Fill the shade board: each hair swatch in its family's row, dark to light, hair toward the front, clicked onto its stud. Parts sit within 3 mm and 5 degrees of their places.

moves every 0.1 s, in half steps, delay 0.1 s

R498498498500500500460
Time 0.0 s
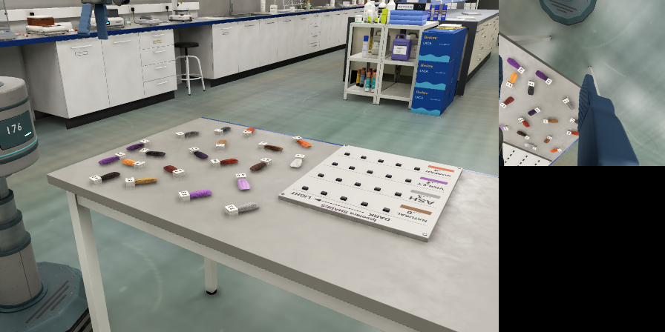C524 R380547618499600500525500597090e304433588

R499508488500506500460
R502524468500516500460
R506544444502528498500
R513562423502540498461
R514570411502546498500
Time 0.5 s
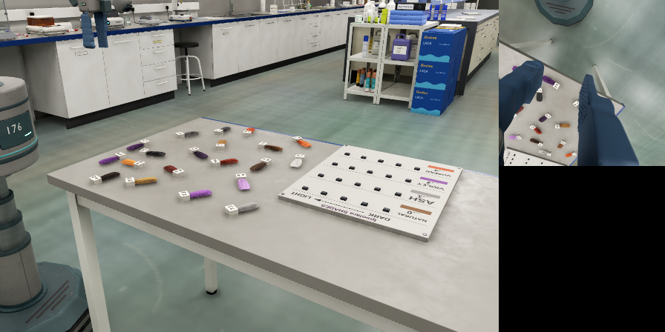C524 R382556607499600502544499590050e309434587

R514570409500548498500
R514568409500548498500
R514566409500546496500
R514566409498546496500
R514564409498548498500
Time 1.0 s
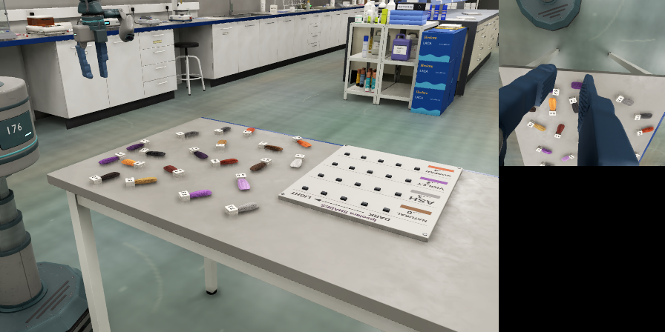C524 R386576582502600503579497562035e324439581

R514560409498548498500
R514558409498548496500
R514556411498548496500
R516552409498548498500
R516550409498546498500
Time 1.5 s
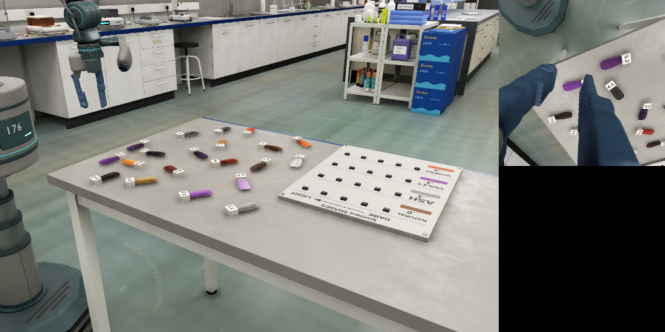C524 R391592558504600503598496520035e339447568

R516548409496546496500
R514546409496548496500
R516542409496548498500
R516540409498548498500
R516536409498548498500
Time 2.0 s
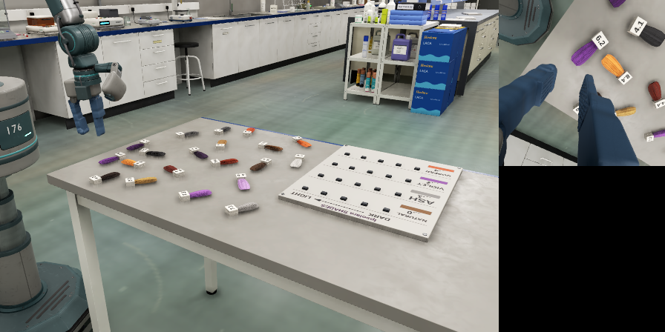C524 R395605533506600500597494476035e348458553

R514532409496548498500
R516526411496546498500
R515520419496542498500
R512514431496538498500
R508516449496528498500
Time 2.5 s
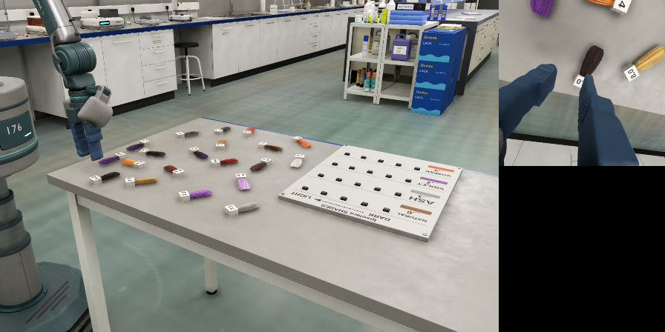C524 R400613509507600496577492436035e352467540

R506522464496520500500
R504520480498512500500
R501508494
R498498500
hold
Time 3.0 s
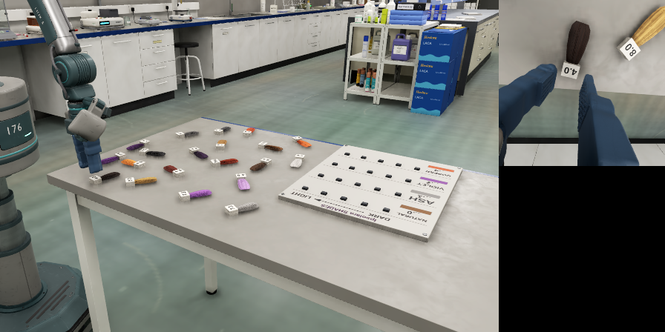C524 R400617505506600495572492431035e354471536

hold
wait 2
R498496504
hold
R500496504
hold
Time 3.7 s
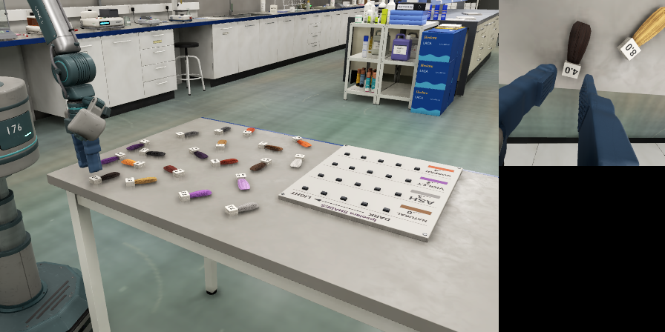C524 R400617505506600494572491431035e354471537

hold
R504518502
R508538503
R506536503
R502520502
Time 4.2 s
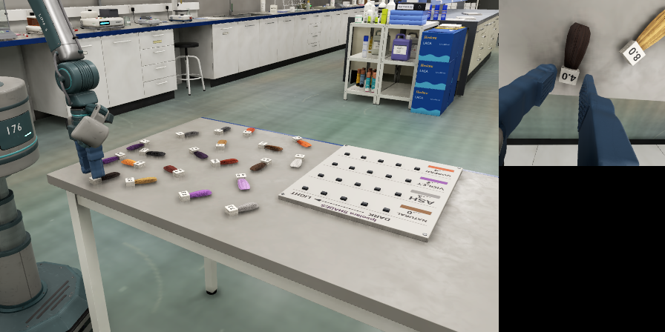C524 R402623505506600494572492431035e357476535

R498506504
hold
hold
hold
R500498502
R500502502
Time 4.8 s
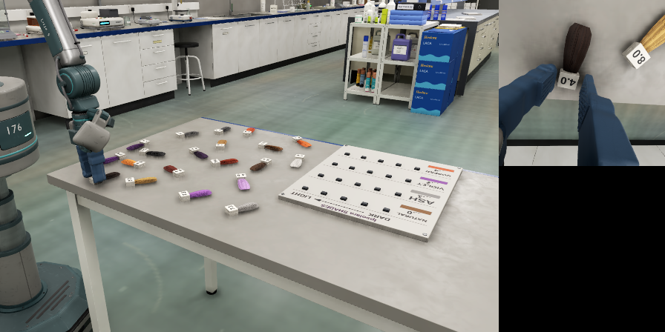C524 R402624506506600494572491431035e358477535

R500504502
R498506502
R498504502
R498504502
R498504502
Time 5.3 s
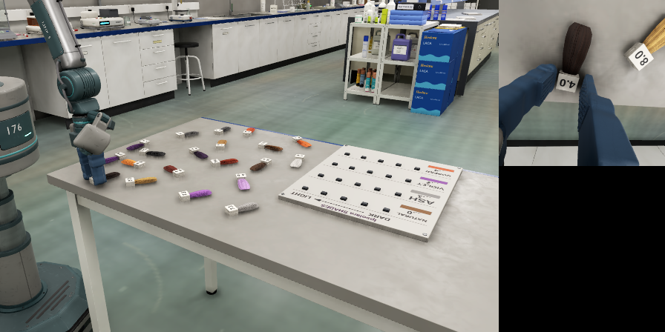C524 R402626505506600494572491431035e358478535

R498504502
R500504502
R500504502
R500498502
hold
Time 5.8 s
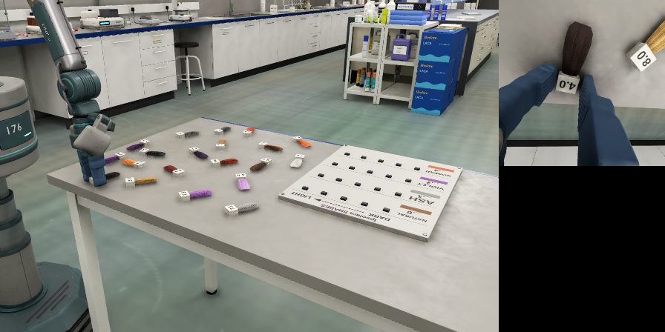C524 R402627505506600494572491431035e359479534

hold
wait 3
R498496504500498500465
R498494504
hold
hold
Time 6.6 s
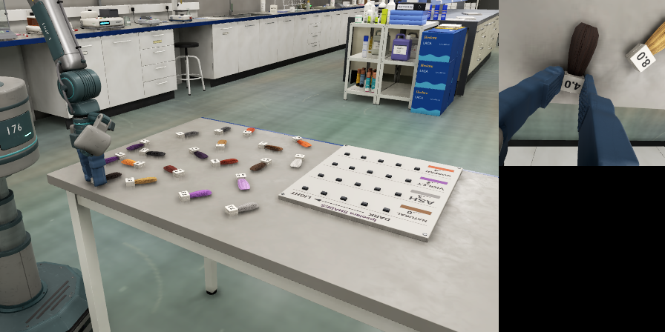C524 R402626506506600494573492432025e359478534

hold
hold
R500496502
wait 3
R498468502
R498438502
R498426502
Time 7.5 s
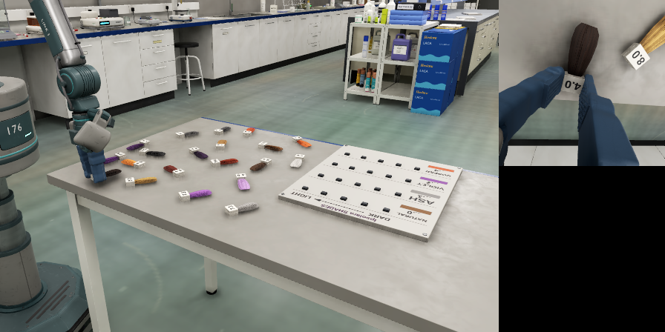C524 R402620505507600494573491432025e356473536

R498434502
R498460502
R498486502
hold
hold
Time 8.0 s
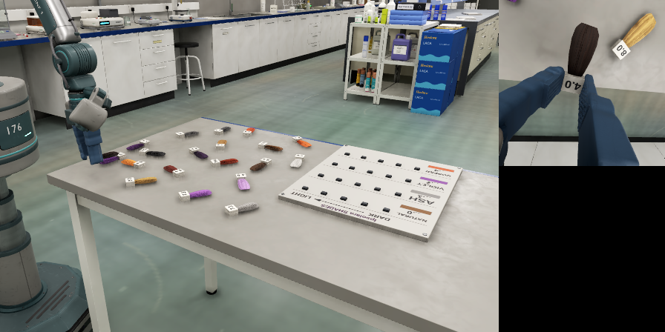C524 R402611505506600494573492432025e352468539

hold
B500502499
B501506497
B502510495
B502514493
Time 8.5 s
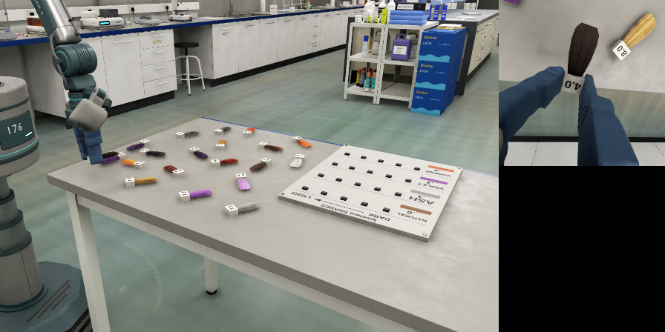C524 R402611507506600494572492431025e353468540

B503519491
B503523490
B504527488
B505531485
B505535483
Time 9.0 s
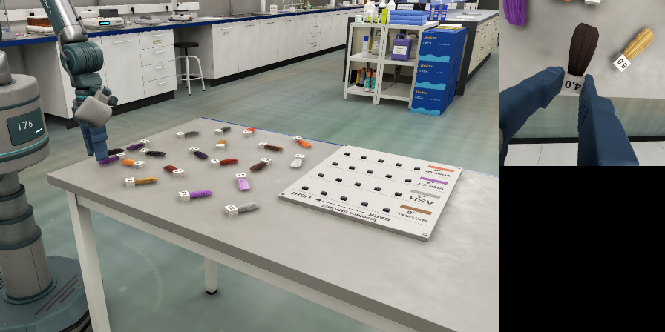C524 R404611514506600494569492428025e356468549

B506538482
B507542481
B507545479
B508549477
B508552475
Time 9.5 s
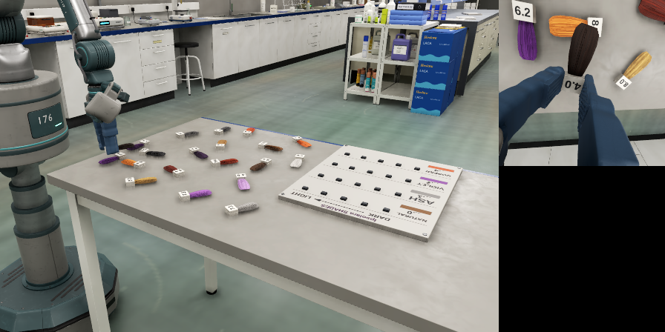C524 R408611526506600494563492423025e363468565

B509555474
B509557473
B510560472
B510563471
B511565469
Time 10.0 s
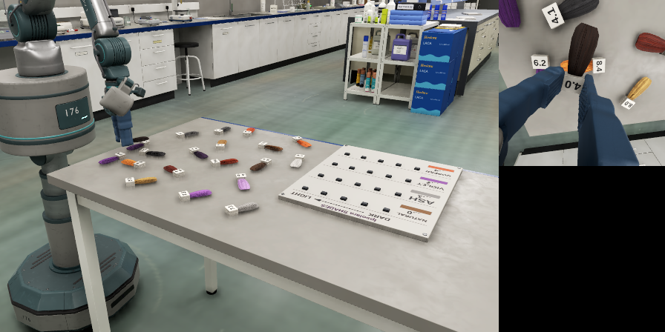C524 R415611542505600493555492417025e375468586

B512566468
B512568468
B512570467
B512571466
B512572466
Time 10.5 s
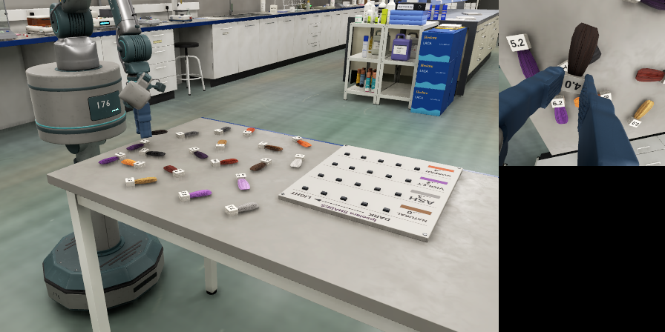C524 R426611560504600493544492411025e391468608

B512573466
B513574465
B513575465
B513574465
B512574465
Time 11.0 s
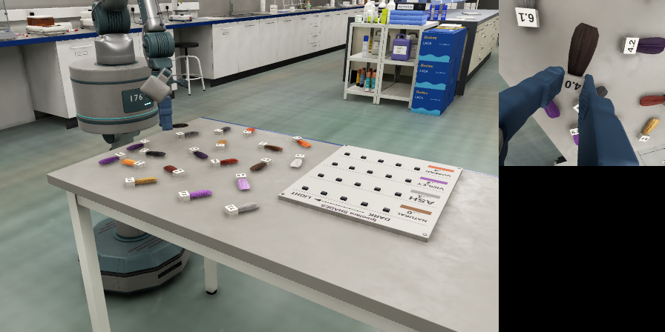C524 R439611578503600492532492405025e411468630

B512574465
B513573466
B513572466
B512571466
B512569467
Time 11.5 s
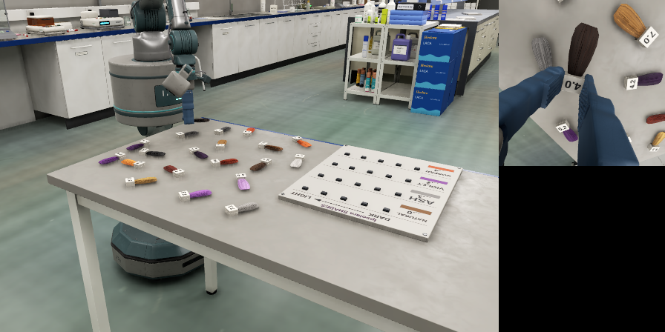C524 R455611593502600492519492402025e434468649

B512568468
B511566469
B510564470
B510562471
B510560472
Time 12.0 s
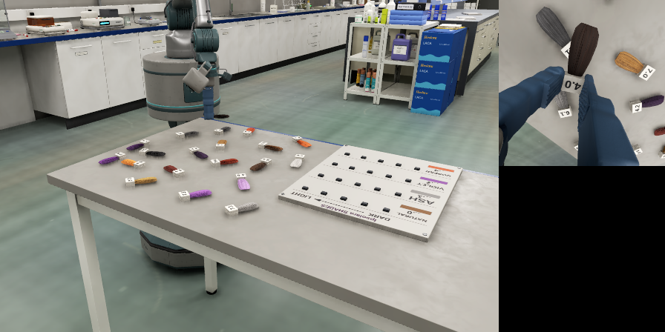C524 R471611605501600492507491401025e457468663

B510557473
B509554474
B508551476
B508548477
B507545479
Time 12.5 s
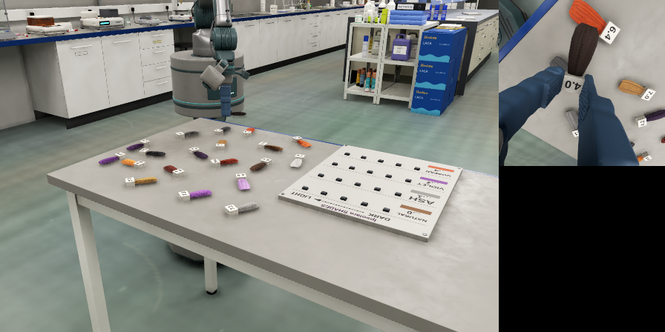C524 R485611613500600491498491400025e476468672

B506541481
B506537482
B506534484
B505530486
B504526488
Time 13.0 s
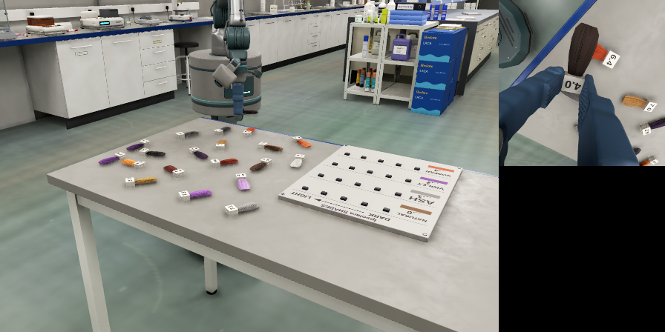C524 R495611618499600492491492401025e490468678

B503522489
B502518491
B502513494
B502509496
B501505497
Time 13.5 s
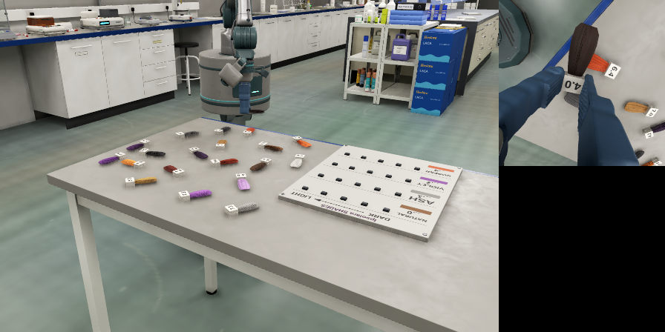C524 R499611620499600491488491401025e496468680

B501503498
B506503497
B513505494
B520509489
B527513485
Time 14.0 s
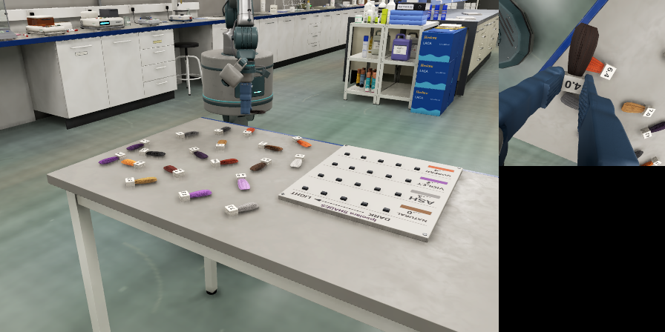C524 R500611616499600492486492401025e499468676

B534515482
B540517479
B546520476
B551523473
B555524470
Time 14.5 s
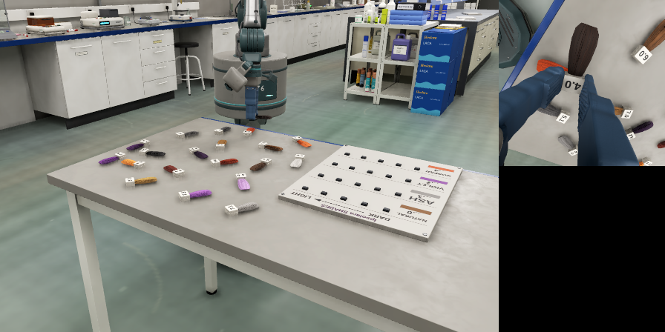C524 R505611598499600492478492403025e509468657

B559525469
B562527468
B564528466
B565528465
B565528466
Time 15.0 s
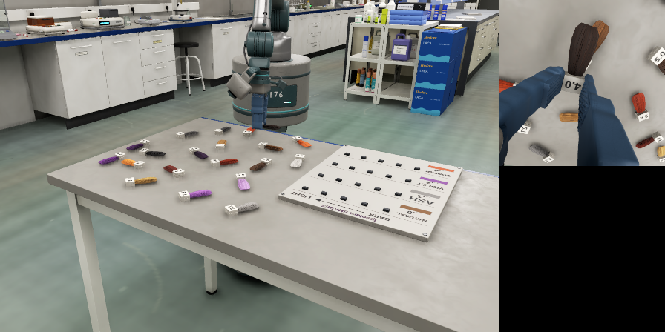C524 R510611570497600492466492406025e521468629

B564527466
B563527467
B561526468
B557525469
B553523471
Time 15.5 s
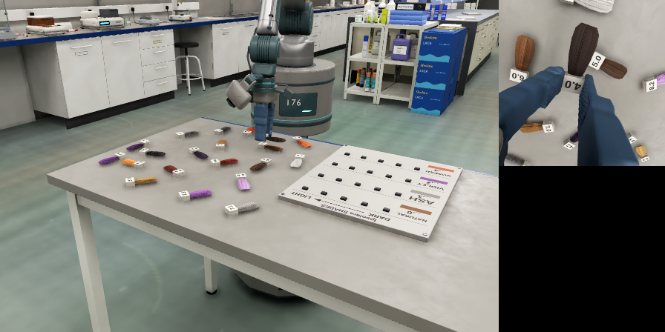C524 R511611542496600492454492411025e529468600

B549522474
B544519477
B538517480
B531514483
B524511487
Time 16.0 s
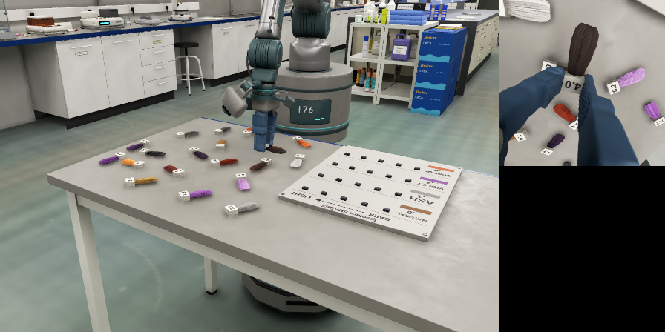C524 R509611524496600493447492416025e532468579

B518508491
B511505495
hold
hold
R502480502
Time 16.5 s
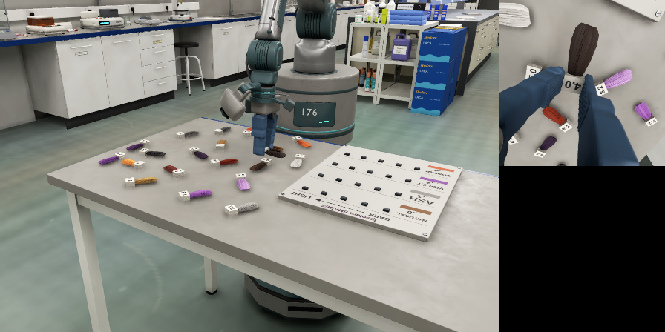C524 R509611520496600493445492417025e533468574

R506468497500498500500
R522474482500488500500
R540490468500476500500
R564498449500462500500
R580498433500452500500
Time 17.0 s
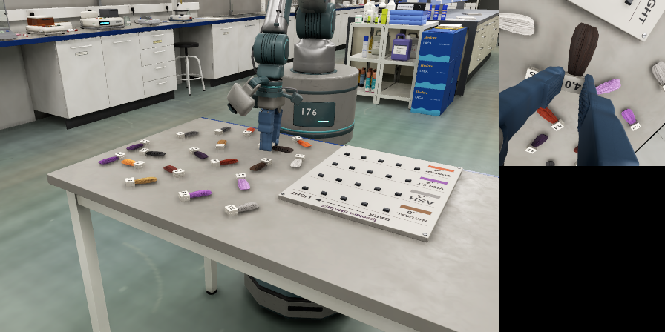C524 R517607513497600492461492408025e538467573

R589496430498446500500
R591496430498446500500
R589496430498446500500
R589498430498446498500
R587496427498446498500
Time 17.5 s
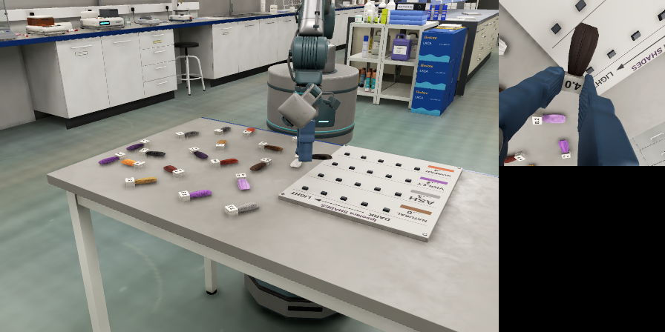C524 R541607493501600492511492401025e550474564

R587496427498448498500
R589498430498448498500
R588498432498446498500
R587496429498446498500
R584496431498448498500
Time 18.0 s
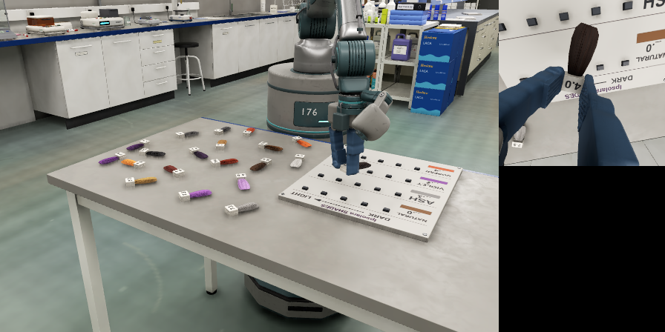C524 R565607472506600494559491419025e562488555

R573498440498454498500
R560498453498464498500
R542496467498474498500
R529496479498482500500
R513496489498490500500
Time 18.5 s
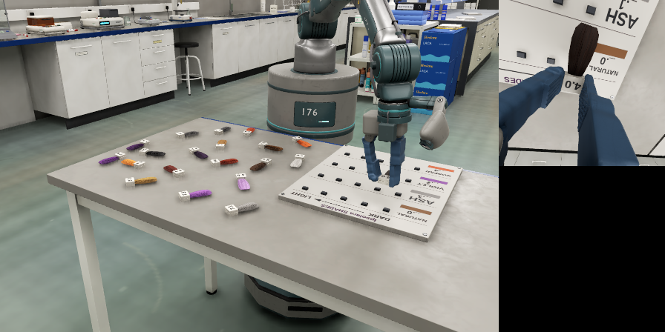C524 R580607460508600496581491442025e569502550

R502498498
hold
hold
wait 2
R498496502
R496496502
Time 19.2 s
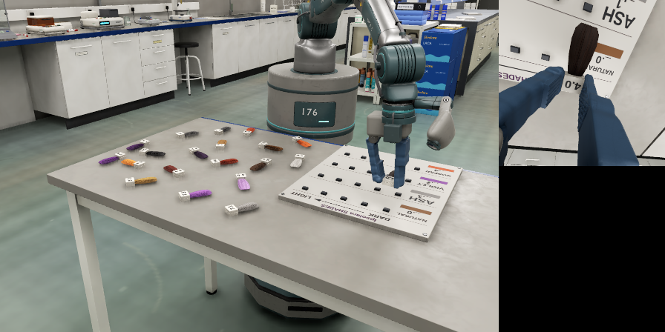C524 R580607459509600495582490443025e569503549

hold
R498498504
hold
hold
R503532506502500502500
R505566509
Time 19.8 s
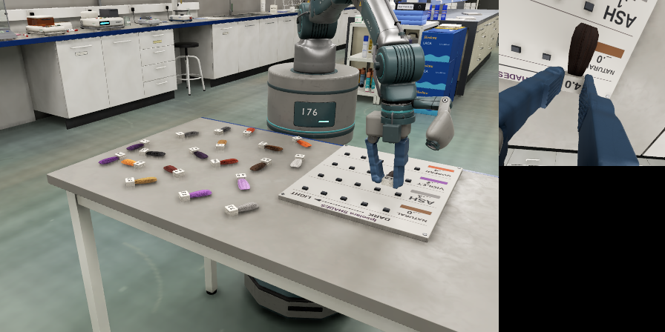C524 R580607459508600495582490443025e569504549

R505568507502500502500
R502540502
R500516504
hold
hold
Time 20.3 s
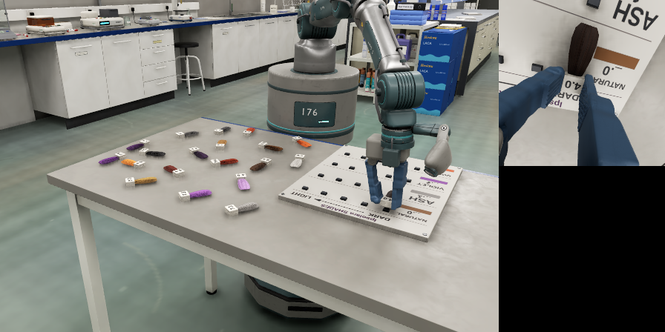C524 R581620460507600497582492443025e570511547

hold
hold
R500502502
R500506502
R498508502
